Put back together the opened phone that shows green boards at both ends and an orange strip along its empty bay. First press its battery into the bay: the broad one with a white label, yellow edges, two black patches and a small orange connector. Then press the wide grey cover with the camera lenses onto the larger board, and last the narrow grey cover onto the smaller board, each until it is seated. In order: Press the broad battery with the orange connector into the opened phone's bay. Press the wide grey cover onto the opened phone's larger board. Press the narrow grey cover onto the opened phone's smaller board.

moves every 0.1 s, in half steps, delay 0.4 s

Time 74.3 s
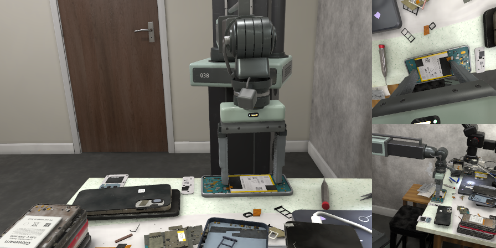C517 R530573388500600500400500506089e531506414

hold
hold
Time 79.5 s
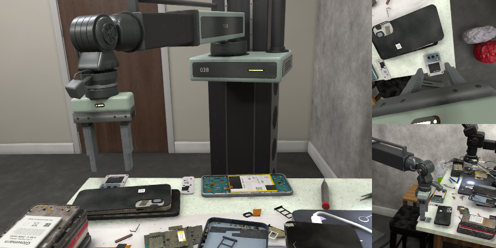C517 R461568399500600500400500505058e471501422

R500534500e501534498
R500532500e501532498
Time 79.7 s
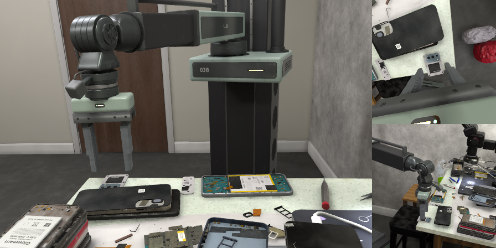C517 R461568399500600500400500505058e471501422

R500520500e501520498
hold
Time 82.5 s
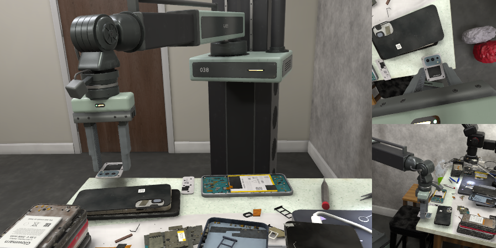C517 R461568399500600500400500506049e471501422

R575498486
R589498483
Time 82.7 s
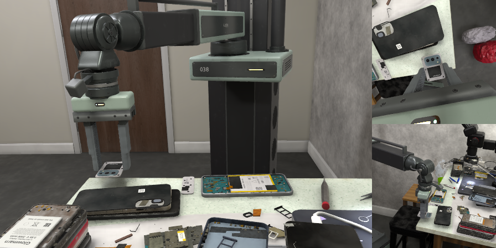C517 R461568399500600500400500506049e471501422

R597500481
R597500481
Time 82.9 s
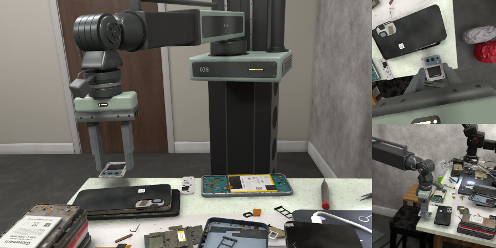C517 R464568398500600500400500506049e472501422

R594500481
R594498481
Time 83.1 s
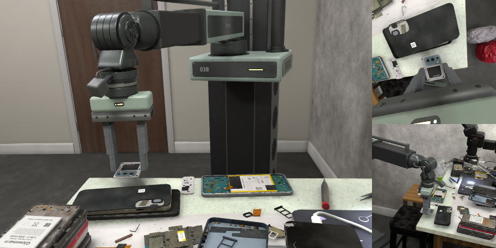C517 R473568397500600500400500506049e479501421

R596498482
R593500483
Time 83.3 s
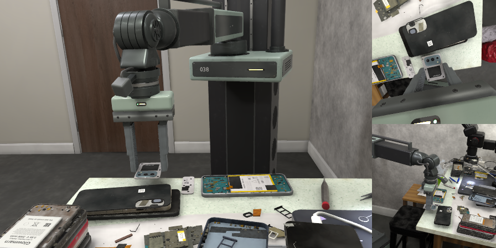C517 R483568395500600500400500506049e488501419

R573500485
R550500489
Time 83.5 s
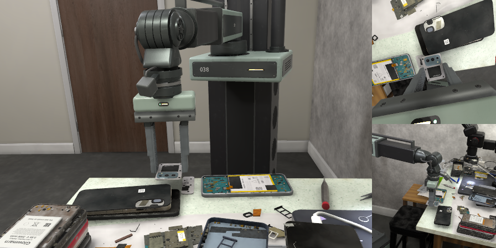C517 R493568393500600500400500506049e497501418

R527500495
hold
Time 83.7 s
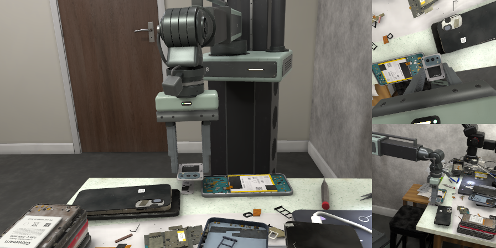C517 R504567391500600500400500506049e506500416

hold
hold
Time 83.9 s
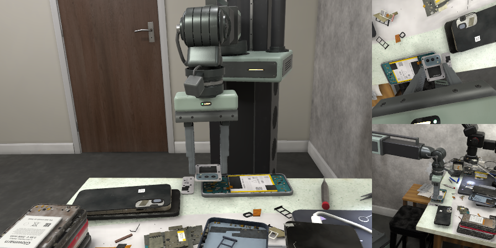C517 R511568389500600500400500505049e513501415

hold
R500510500e501510498
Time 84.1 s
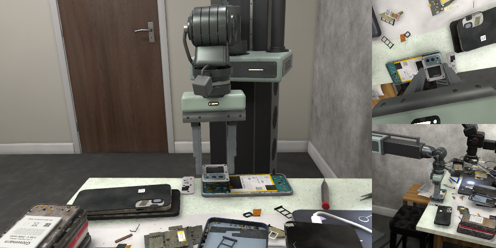C517 R513568389500600500400500506049e516501414

R500522500e501524498
R500532500e501532498
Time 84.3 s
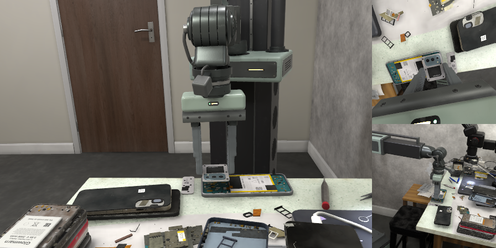C517 R513568389500600500400500506049e516501415

R500526500e499526497
hold
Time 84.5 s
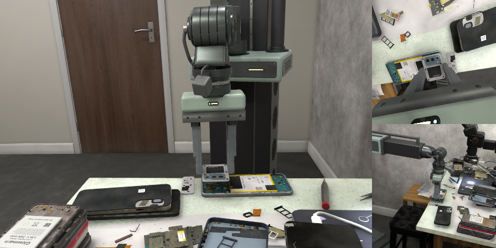C517 R513568389500600500400500506049e516501415

hold
hold
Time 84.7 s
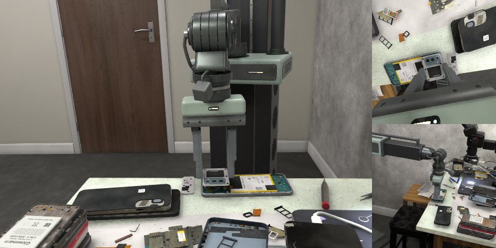C517 R513571389500600500400500506049e516503414

hold
R500500500500500500510
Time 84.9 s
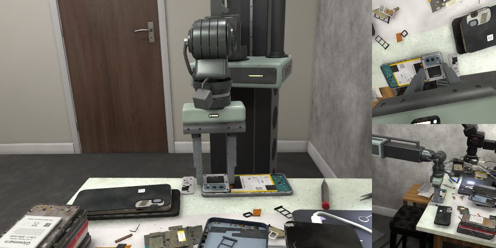C517 R513573389500600500400500506049e516506414

R500500500500500500505
hold
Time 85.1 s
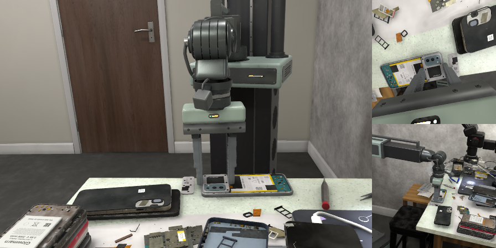C517 R513573389500600500400500506049e516506414

hold
hold
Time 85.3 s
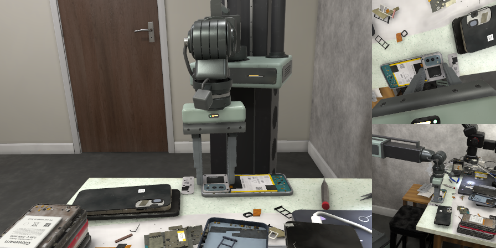C517 R513573389500600500400500506049e516506414

hold
hold
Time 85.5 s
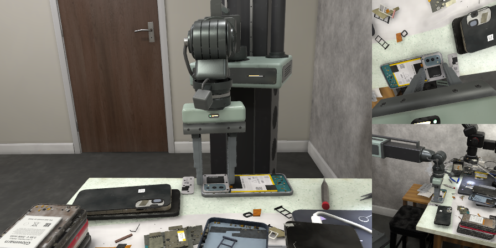C517 R513573389500600500400500506053e516506414

hold
R500498500
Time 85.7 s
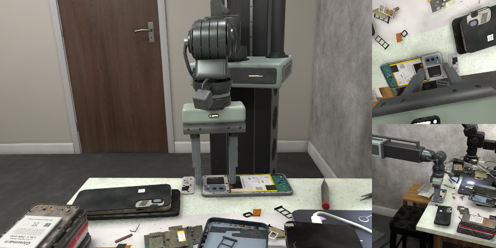C517 R513573389500600500400500506054e516506414

R500496500
R500492500
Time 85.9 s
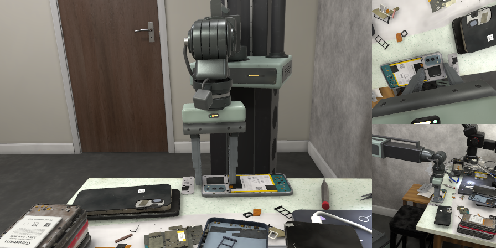C517 R513573389500600500400500506054e516506414

hold
hold
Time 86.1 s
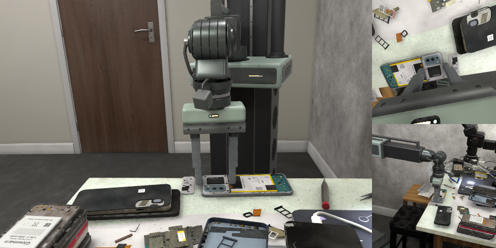C517 R513573389500600500400500506054e516506414

hold
R500500500500500500460
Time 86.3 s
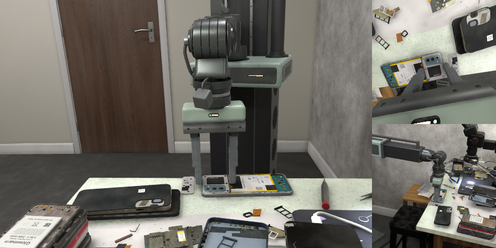C517 R513573389500600500400500506054e516506414

R500498500500500500460
R500498500500500500460
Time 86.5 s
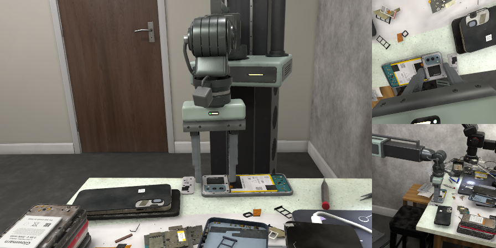C517 R513572389500600500400500506054e516505414

R500500500500500500460
R500500500500500500479
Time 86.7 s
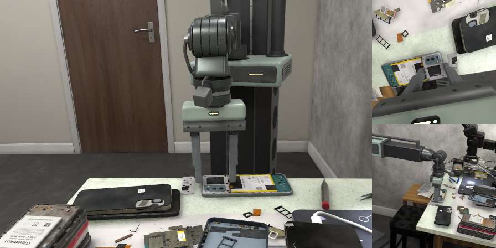C517 R513572389500600500400500506054e516505414

hold
hold
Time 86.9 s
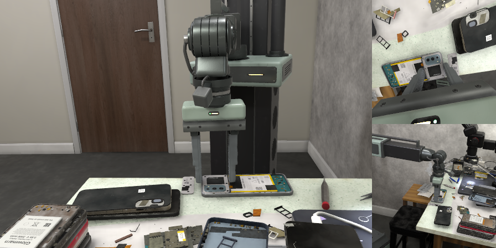C517 R513572389500600500400500506036e516505414

hold
hold
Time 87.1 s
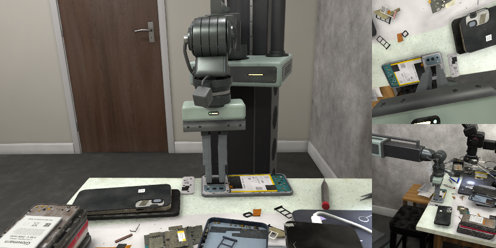C517 R513572389500600500400500506014e516505414

hold
R500500500
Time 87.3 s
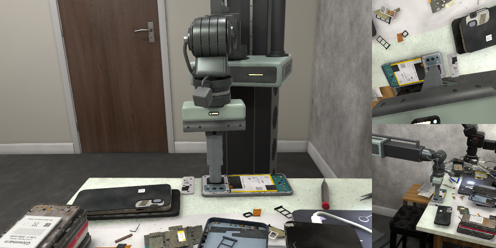C517 R513572389500600500400500506000e516505414

R500506500e501506498
R500510500e501512498
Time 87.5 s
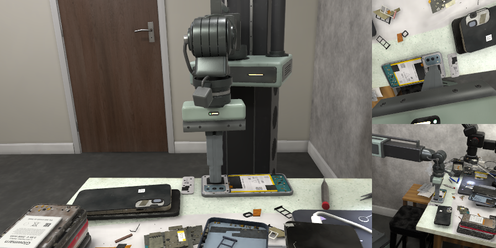C517 R513572389500600500400500506000e516505414

R500510500e500510500
hold
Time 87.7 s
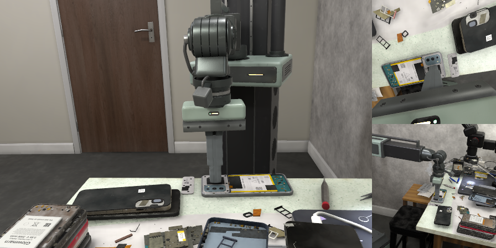C517 R513572389500600500400500506000e516505414

hold
hold
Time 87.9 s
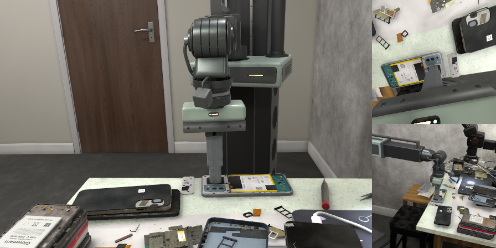C517 R513573389500600500400500506000e516505414

R500498500
R500492500
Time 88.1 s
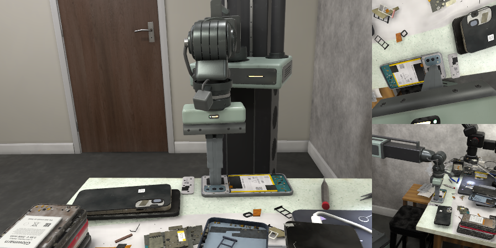C517 R513573389500600499400500506000e516507414

R500486500e500486500
R500486500e501488498
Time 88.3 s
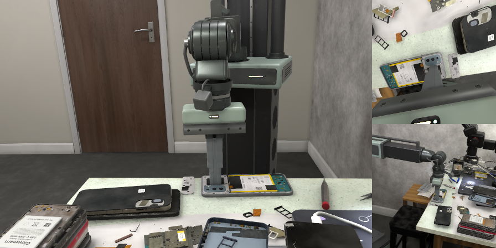C517 R513574389500600499400500506000e516507414

R500494500
hold
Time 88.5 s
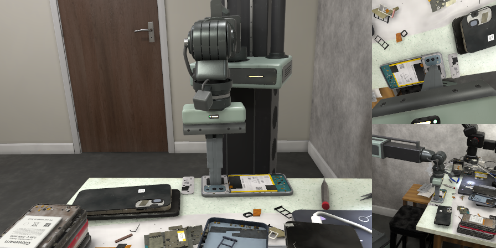C517 R513573389500600500400500506000e516506414

hold
R498500499500498500540
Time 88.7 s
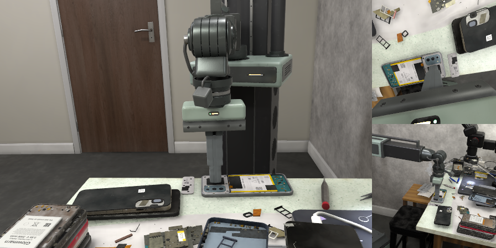C517 R513572389500600500400500506000e516505414

R494500501500482500540
R489500503500464500540
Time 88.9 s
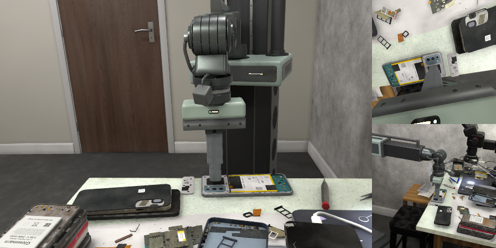C517 R513571389500600500400500506000e516504414

R483500504500448500540
R482500503500438500540
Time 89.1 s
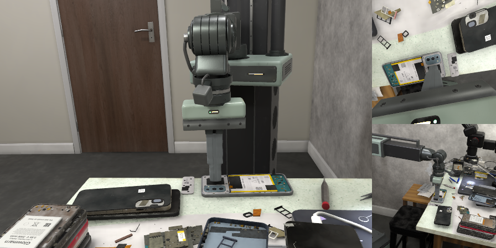C517 R513571389500600500400500505000e516504414

R479500503500432500537
R479500503500430500500
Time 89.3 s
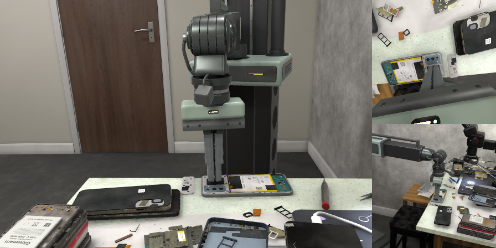C517 R512571389500600500400500496018e516504414

R479500503500430500500
R479500503499430502500
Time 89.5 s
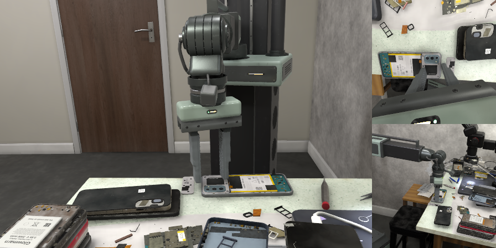C517 R510571390500600500403500476056e514504415

R479500503499430502500
R479500503500432500500
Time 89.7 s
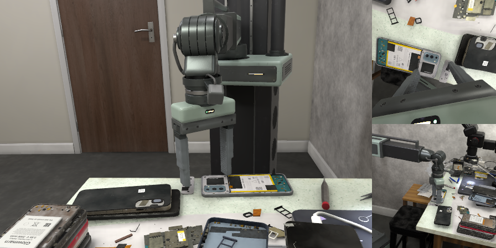C517 R508571390501600500412500452079e512504415

R479500503500430500500
R481500504500432500500
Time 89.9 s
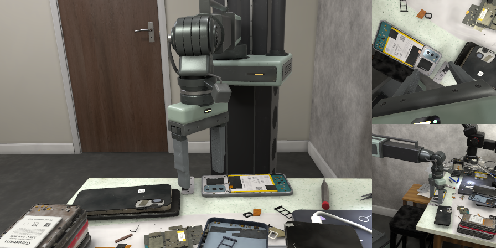C517 R506571390501600500428500431079e510504415

R483500504499446502500
R489500503499464502500
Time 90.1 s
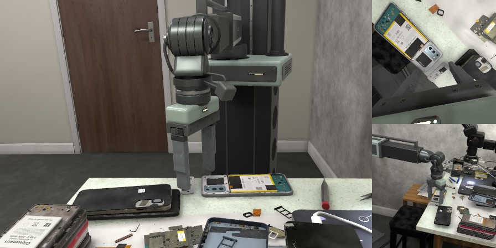C517 R503571391500600500448500415079e508504416

R494500501500480500500
hold
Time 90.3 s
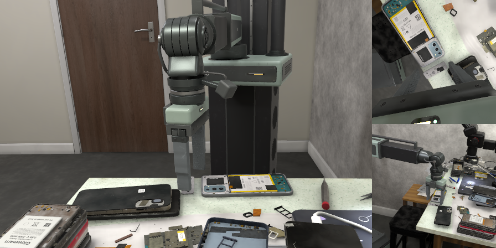C517 R501571391501600500471500404079e506504416

hold
hold
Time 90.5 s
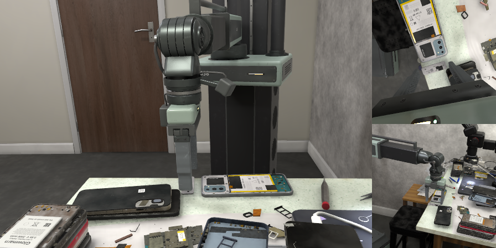C517 R500571391500600500489500401079e505504416

R503500499
hold
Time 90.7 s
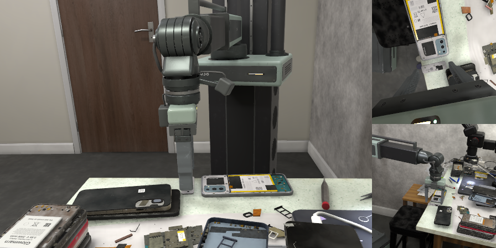C517 R499571391500600500495500400079e504504416

R503500499
hold
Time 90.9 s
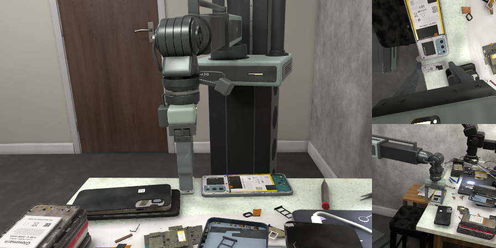C517 R499571391500600500495500400079e504504416

hold
hold
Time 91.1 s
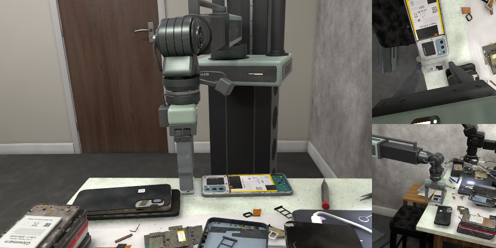C517 R500571391500600500494500400079e504504416

R500504500
R500514500e501514498
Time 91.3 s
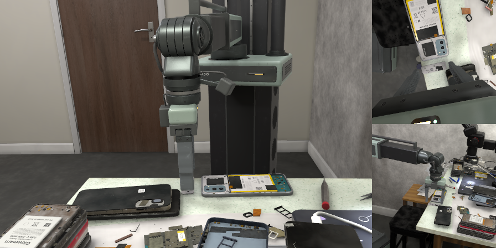C517 R500571391500600500494500400079e505504416

R500522500e501522498
R500518500e501520498
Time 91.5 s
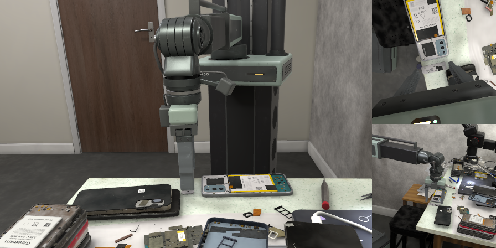C517 R500571391500600500494500400079e505504416

R500508500
hold
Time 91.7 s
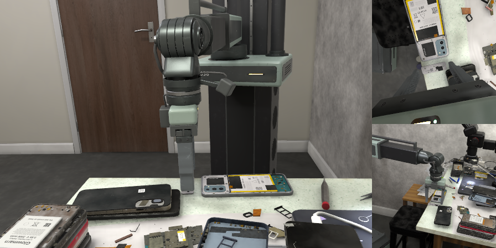C517 R500572391500600500494500400079e505505416

hold
hold
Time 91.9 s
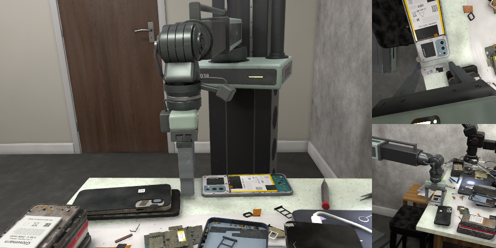C517 R500575391500600500494500400079e505507416

hold
R500502500
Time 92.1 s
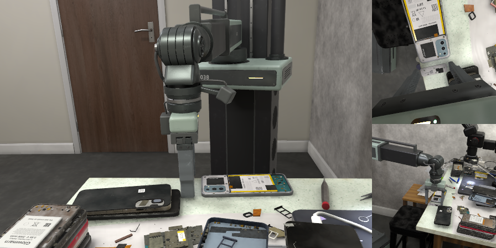C517 R500575391500600500494500400079e505508416

hold
R500502500
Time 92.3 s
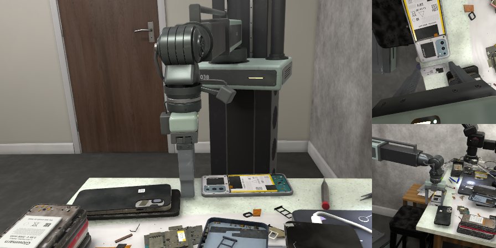C517 R500575391500600500494500400079e505508416

hold
hold
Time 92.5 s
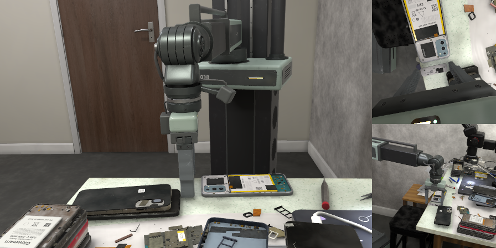C517 R500575391500600500494500400079e505508416

R500500500500500500485
hold
